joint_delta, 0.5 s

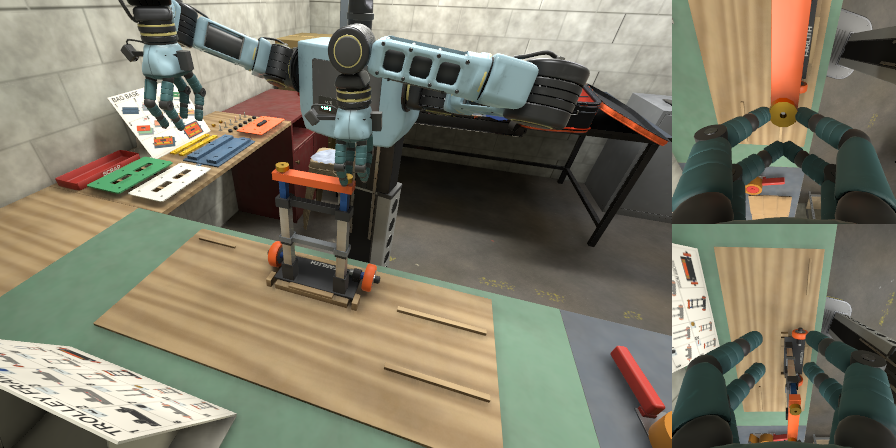R joints 120 43 -96 94 113 -103 -141, 464 -188 440, -2 0 -100, -97 -22 1, 40, tips 18 -28 131, 19 28 131, -19 28 131, -19 -28 131. L joints 106 50 -85 124 -73 102 -90, 359 161 361, -2 8 -100, -97 -25 0, 21, tips 19 18 130, 19 -19 131, -19 -6 126, -19 4 126. Torso joints 809. Base. Camera 876 408 652, -71 -39 -58, -50 86 3

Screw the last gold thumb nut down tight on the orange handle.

R500500500500500500500499t500500500i500500500m500500500r500500500 L499499500498500500497518t500510501i500492500m500483504r500518504 B500500500
